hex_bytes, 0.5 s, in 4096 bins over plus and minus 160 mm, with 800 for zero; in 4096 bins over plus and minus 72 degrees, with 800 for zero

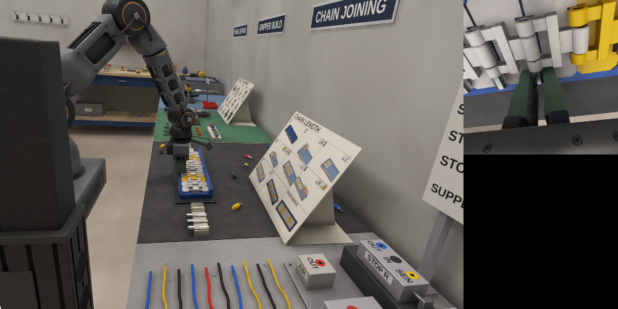R -149 413 982, 1 100 0, 19 0 -98, 10. Base. Camera 456, 3 33 94, 100 -8 0

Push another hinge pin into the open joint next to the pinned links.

8327FF802800800800C2C800800800
